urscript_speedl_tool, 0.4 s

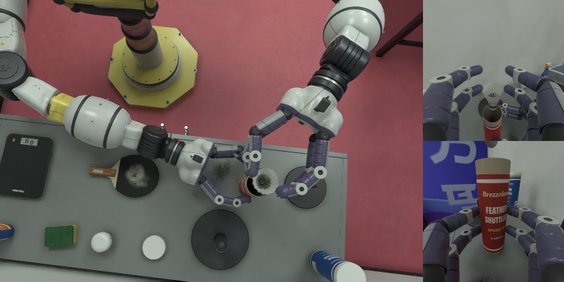R 120 979 46, 92 7 -40, -40 -1 -92, 67, tips 29 -46 234, 29 47 234, -29 46 234, -29 -46 234. L 135 704 46, -54 10 -83, -84 0 55, 58, tips 29 42 234, 29 -41 234, -29 -43 234, -29 43 234. Camera 1089, 0 98 19, 100 0 0

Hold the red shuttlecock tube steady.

speedl(in_tool([0.000, 0.000, 0.000, 0.00, 0.00, 0.00]), a=5) # right
rq_move(189) # right
set_thumb([0.000, 0.000, 0.000]) # right
set_index([0.000, 0.000, 0.000]) # right
set_middle([0.000, 0.000, 0.000]) # right
set_ring([0.000, 0.000, 0.000]) # right
speedl(in_tool([-0.049, -0.002, 0.004, 0.00, 0.03, -0.01]), a=5) # left
rq_move(182) # left
set_thumb([0.000, 0.000, 0.000]) # left
set_index([0.000, 0.000, 0.000]) # left
set_middle([0.000, 0.000, 0.000]) # left
set_ring([0.000, 0.000, 0.000]) # left
